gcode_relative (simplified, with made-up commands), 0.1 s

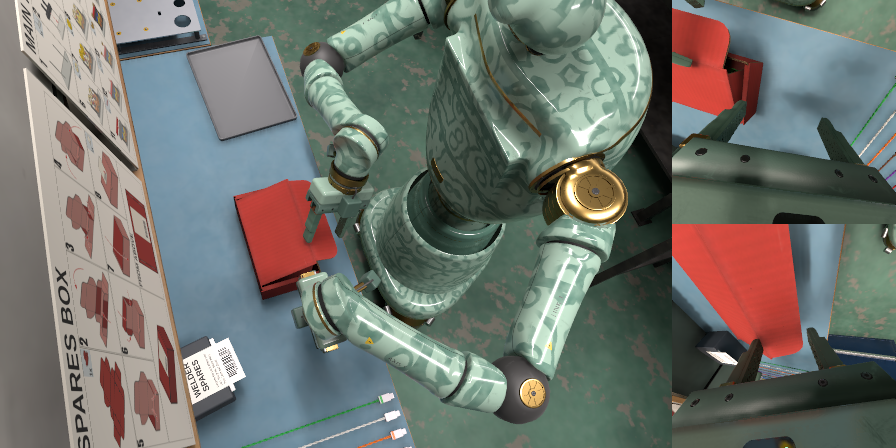R 465 102 109, 34 36 -87, -93 -3 -37, 62. L 533 247 122, 0 -18 -98, -3 98 -18, 100. Base. Camera 649 414 993, -22 -34 -92, -94 31 11

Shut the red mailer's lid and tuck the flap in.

T1 G91 G1 X-0.2 Y2.0 Z11.3 A-0.2 B1.5 C0.0 S56.2
